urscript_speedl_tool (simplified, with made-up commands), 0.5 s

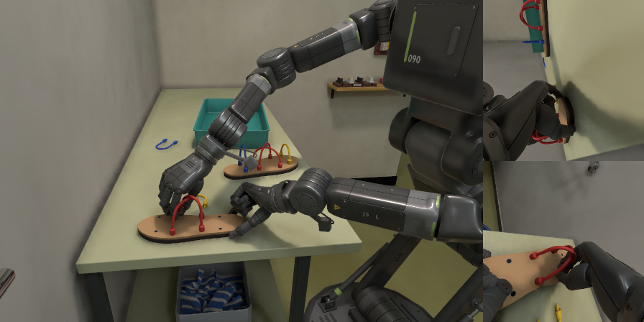R -142 417 613, -29 95 7, -63 -14 -76, 3, tips 16 40 124, 21 58 125, 4 57 126, -13 51 122, -27 53 109. L -18 442 603, -76 64 -11, 14 0 -99, 38, tips 15 -12 125, 15 -85 126, 7 -45 62, -10 -43 56, -22 -41 51. Base. Camera 454, 0 42 91, 100 -1 0

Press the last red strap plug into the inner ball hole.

right: speedl(in_tool([-0.012, -0.008, -0.011, 0.00, 0.30, 0.10]), a=5)
right: rq_move(255)
right: set_thumb([0.000, 0.000, 0.000])
right: set_index([0.000, 0.000, 0.000])
right: set_middle([0.000, -0.003, 0.000])
right: set_ring([0.000, 0.000, 0.000])
right: set_little([0.000, 0.000, 0.000])
left: speedl(in_tool([0.000, 0.001, 0.000, 0.00, 0.00, 0.00]), a=5)
left: rq_move(195)
left: set_thumb([0.000, 0.000, 0.000])
left: set_index([0.000, 0.000, 0.000])
left: set_middle([0.000, 0.000, 0.000])
left: set_ring([0.000, 0.000, 0.000])
left: set_little([0.000, 0.000, 0.000])
set_base([0.000, 0.000, 0.000])
